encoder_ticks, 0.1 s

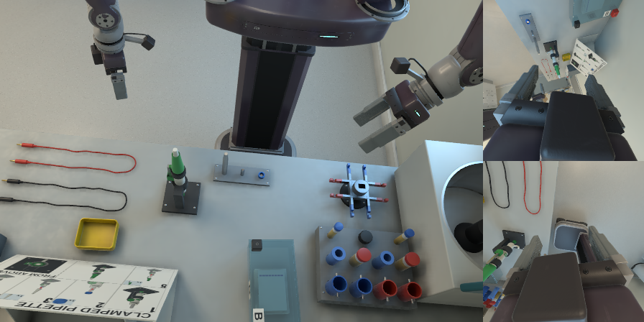R joints 63 37 28 120 8 -9 -2, 184 -441 1016, 1 -7 -100, -93 -36 1, 94. L joints 20 18 27 122 78 44 -18, 378 144 1166, 25 -63 -73, 91 -11 41, 94. Torso joints 924. Base. Camera 830 -137 1809, -48 4 -88, -6 99 8
2764,2466,2363,3417,2140,1949,2022,94,2280,2254,2355,3441,2935,2550,1838,94,924,0,0,2048

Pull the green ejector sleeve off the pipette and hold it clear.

2788,2570,2338,3370,1903,1792,1987,94,2279,2257,2358,3438,2940,2549,1833,94,926,0,0,2048
